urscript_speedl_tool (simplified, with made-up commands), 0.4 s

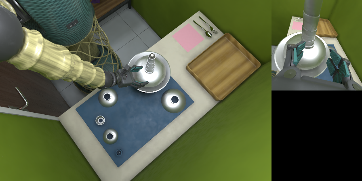R 27 867 287, 77 58 26, 33 -1 -94, 78. Camera 1116, 0 97 23, 100 0 0

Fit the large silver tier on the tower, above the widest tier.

speedl(in_tool([-0.024, 0.216, 0.036, 0.03, -0.02, -0.01]), a=5)
rq_move(77)
